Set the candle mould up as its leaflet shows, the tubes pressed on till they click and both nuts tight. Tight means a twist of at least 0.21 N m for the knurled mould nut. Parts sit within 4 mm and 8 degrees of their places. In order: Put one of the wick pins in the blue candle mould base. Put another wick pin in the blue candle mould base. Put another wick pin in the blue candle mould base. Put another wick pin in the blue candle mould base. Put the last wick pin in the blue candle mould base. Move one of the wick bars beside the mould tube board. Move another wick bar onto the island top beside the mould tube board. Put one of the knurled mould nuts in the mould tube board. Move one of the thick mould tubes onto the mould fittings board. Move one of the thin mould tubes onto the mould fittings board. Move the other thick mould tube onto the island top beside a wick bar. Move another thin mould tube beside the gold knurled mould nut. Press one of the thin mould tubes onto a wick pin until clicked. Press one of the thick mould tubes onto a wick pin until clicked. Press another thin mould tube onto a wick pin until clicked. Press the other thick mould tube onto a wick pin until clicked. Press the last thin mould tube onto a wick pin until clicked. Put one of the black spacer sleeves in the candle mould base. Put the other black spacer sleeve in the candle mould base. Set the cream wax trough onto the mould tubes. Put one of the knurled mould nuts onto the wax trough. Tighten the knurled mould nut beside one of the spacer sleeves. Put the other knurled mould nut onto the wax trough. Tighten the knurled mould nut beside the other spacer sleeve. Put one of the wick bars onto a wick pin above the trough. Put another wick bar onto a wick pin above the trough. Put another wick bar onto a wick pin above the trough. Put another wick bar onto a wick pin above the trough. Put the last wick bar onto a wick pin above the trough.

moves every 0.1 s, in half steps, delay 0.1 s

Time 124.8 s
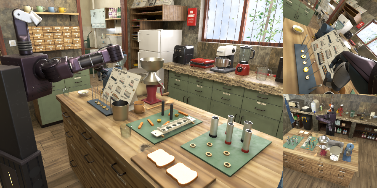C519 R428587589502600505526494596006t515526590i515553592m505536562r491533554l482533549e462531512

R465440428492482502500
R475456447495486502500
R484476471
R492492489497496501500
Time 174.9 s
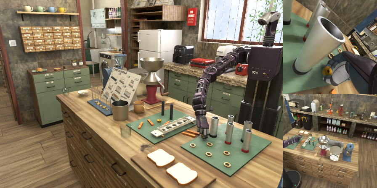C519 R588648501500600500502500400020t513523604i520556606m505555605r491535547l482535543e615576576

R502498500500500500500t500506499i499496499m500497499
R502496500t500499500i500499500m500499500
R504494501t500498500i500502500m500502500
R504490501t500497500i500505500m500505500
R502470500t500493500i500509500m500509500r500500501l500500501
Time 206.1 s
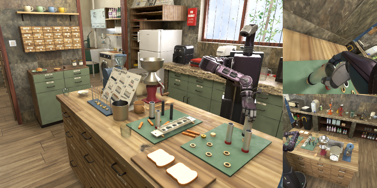C519 R644614491500600500485500401032t513515604i520561605m505560605r492534549l482533544e605555565

R468374506t503534488i498482495m500483493r500501499l500501499e487440532
R433402510t503535487i497481494m500482493e470460545
R397438513r500501499l500501500e454482554
R373472517r500501499
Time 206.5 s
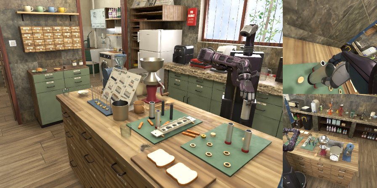C519 R635592493500600500485500401032t513516604i520561605m505560605r492535547l482534543e602544571

R366490518
R366498518
R367498516
R367498516499500502500e468520544
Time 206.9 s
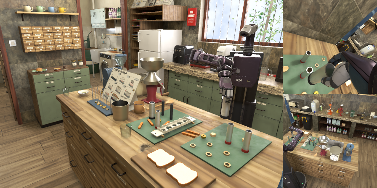C519 R608590496500600500486501401032t513516604i520561605m505560605r492536547l482535543e592546582

R366498518e474520533
R363498518e481520526
R365498517e490522512
R367506516
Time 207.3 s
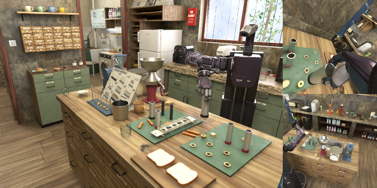C519 R581590499500600500486500401032t513516604i520561605m505560605r492536547l482535543e587551589

R374518516
R397552513499500502500
R425588510
R459618505
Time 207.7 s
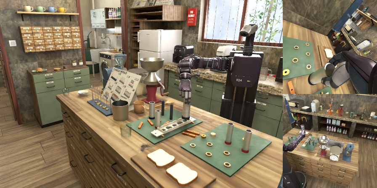C519 R558597502501600500486500401032t513515604i520561605m505560605r492536547l482535543e587557586

R485628502
R500618500e503560495
R506598501e505548496
R506568501e505534492
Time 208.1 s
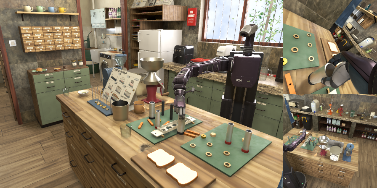C519 R554620502500600500486500401032t513515604i520561605m505560605r492536547l482535543e587570584

R503542502
R503520502
hold
hold
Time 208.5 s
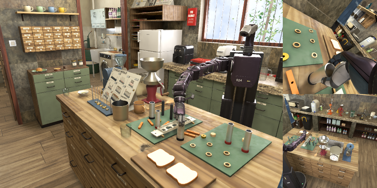C519 R554629502500600500486500401032t513515604i520561605m505560605r492536547l482535543e588575583

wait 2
Rt501522494i499488497m500489496
R503496499t500504500i500498500m500498500
R503494499t500498500i500502500m500502500
R504488500t500497500i500504500m500504500
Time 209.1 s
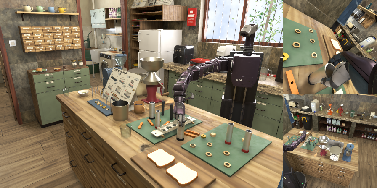C519 R554628502500600500486500401035t513514605i520561605m505560606r492536547l482535543e588575583

R503466502t500497500i500505500m500505500
R508440503
R533422497t500498500i500501500m500502500r500499501l500500501
R563418490t500500499r500497503l501498502
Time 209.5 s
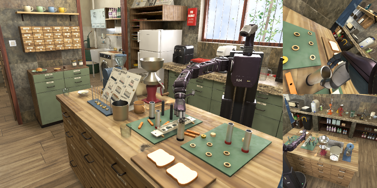C519 R555621502500600500486500401042t513511605i520566605m505565606r492536547l482535543e588572584

R599446482t500502500r500499505l501498505e490452520
R622478475r500499504l500499503e500460504
R636502472m501500500l500500502
R638506471r500501503l500500501
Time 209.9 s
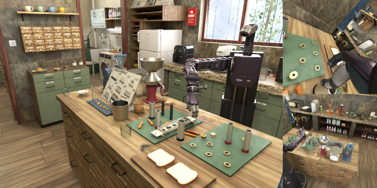C519 R574612498499600500485499401041t513512605i520566605m505566606r492534552l482533547e586563587

R637506473r500501503
R636506475l500500501
R632506474501500498500l500500501e533488455
R624506476r500499501l500500501e537488452
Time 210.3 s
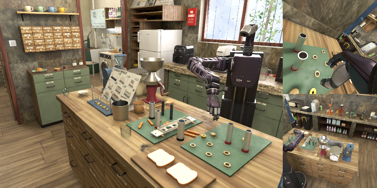C519 R600614492499600500486500401041t513512605i520566605m506566606r492535554l482533548e589560582

R600504480l500500501e533488462
R574502487l500500502
R542500493
R520498498
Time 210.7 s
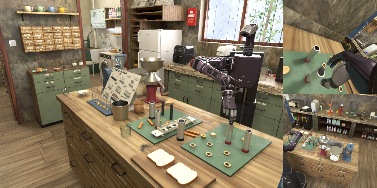C519 R618615489500600500486500401041t513512605i520566605m506566606r492534555l482533550e596557574

hold
hold
hold
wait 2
R501522498
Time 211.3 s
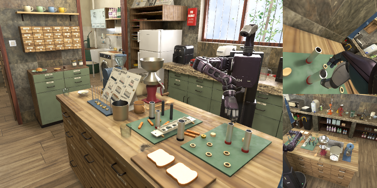C519 R619615488500600500486500401041t513512605i520566605m506566606r492534555l482533550e597557573

R500546496
R500558496
R503550499
R504530500
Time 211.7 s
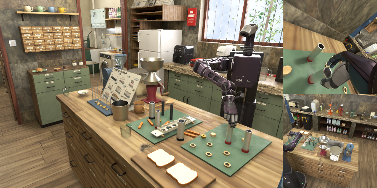C519 R618623488500600500486500401041t513512605i520566605m506566606r492534555l482533550e597562572

R503512502
hold
hold
Rt500505500i500495500m500494500
hold
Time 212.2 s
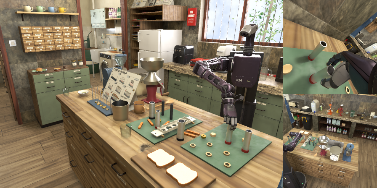C519 R619626488500600500486500401041t513512605i520566605m506566606r492534555l482533550e597564571

Rt500505500i500495500m500494500
Rt499505500i500495500m500494500
Rt499504500i500495500m500494500
Rt500505500i500495500m500494500
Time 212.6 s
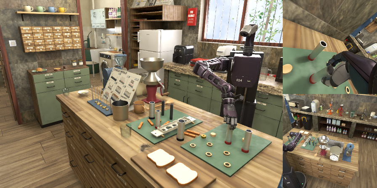C519 R618626488500600500486500401029t513518605i520560605m506559606r492534555l482533550e597564571

Rt500500499i500495500m500499499
Ri500497500
Rt501515496i499495498m499492497r500500499l501500499
Rt503528491i498490496m499486495r500500497l501500498
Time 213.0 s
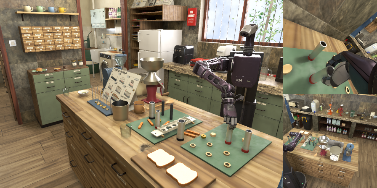C519 R618626488500600500486500401026t512517604i520555606m506556605r492534555l482533550e597564571

Rt503528491i498489496
Rt502526492l501500498
Rt502525492r500500498l500500498
Rr500500498
Rr500500498l500500498
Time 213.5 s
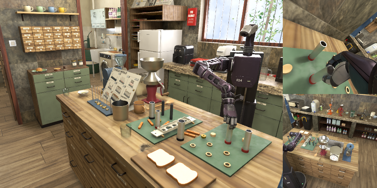C519 R618626488500600500486500401022t513521604i520555605m505555605r492534552l483533547e597564571

hold
Rr500500498l500501498
R502494501
R502472501
R497444501r499501498l500501498
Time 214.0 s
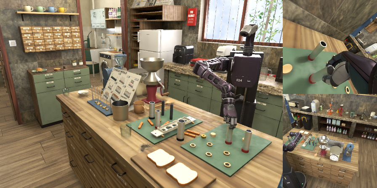C519 R618625488500600500486500401022t513521604i520555605m505555605r492534549l482534545e597564571

R473428505e488460519
R443428509t502527490i498487496m500486494
R407456513t502530488i498486495m500484493r500501499
R387486514t503533486i498484494m499483492
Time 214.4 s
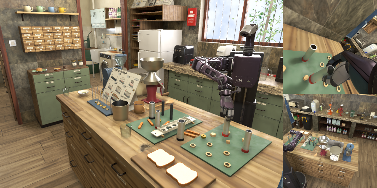C519 R611613488500600500486500401022t513521604i520555605m505555605r491534547l482535543e595558575

R377506515t503534485i497483494m499482492r500501500
R378510513r500501500
R386516513m499482491e488526511
R398528512e496532507
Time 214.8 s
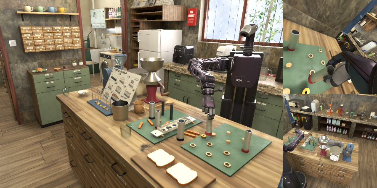C519 R587614491501600500486500401021t511521604i520555605m507556606r492536547l482535543e590562580

R435544509e500534500
R472556504499500502500e503534495
R497548501
R504532500
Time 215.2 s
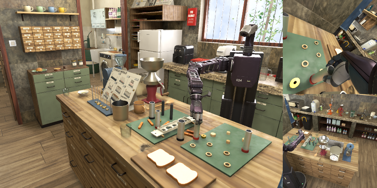C519 R575623492500600500486500401021t511522604i520555605m503555605r492536547l482535543e590568581

R503516502
hold
hold
hold
Rt503526490i498487495m501486494
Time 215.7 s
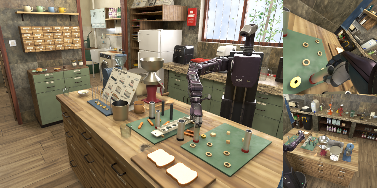C519 R575626492500600500486500401021t511522604i520555605m503555605r492536547l482535543e590570580

R502496501t501509498i499495499m501495499
R502494501t500499500i500501500m500501500
R502490501t500497500i500503500m500503500
R504468500t500496500i500505500m499505500
R509442501t501492500i500511500m501510500r500500503l500500502
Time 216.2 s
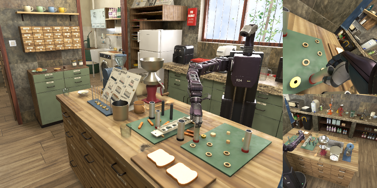C519 R575625492500600500486500401025t511519604i519557605m503557606r492536547l482535543e590570580

R529422492t501494500i500508500m502508500r500499503l500499503
R555420480r500498506l500498505
R590448466t501500500r500499504e523460472
R612482457m501500500r500500503l500500502
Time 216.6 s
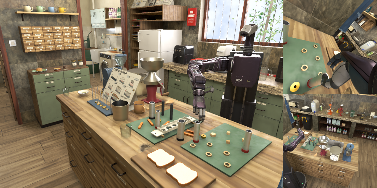C519 R579613491500600500486500401041t512512604i519566605m504566606r492535551l482534546e590563580

R623506454r500500502l501500501
R627512452l501500501
R626512454
R626512454r500500501l500500501e564498443
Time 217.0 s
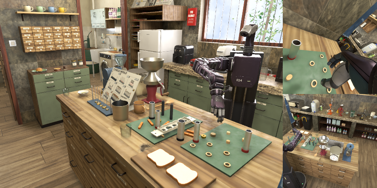C519 R602611482500600500486500401040t513513604i519566605m505566606r492534554l482533549e598560571

R620512455l500500501e570496445
R612510457
R590508466
R565506479
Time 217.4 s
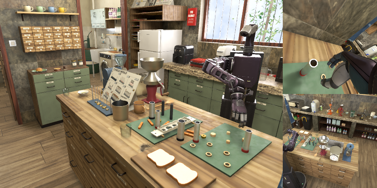C519 R624614472500600500486500401040t513513604i519566605m505566606r492534555l482533550e611560560

R535502489
R518500495
hold
hold
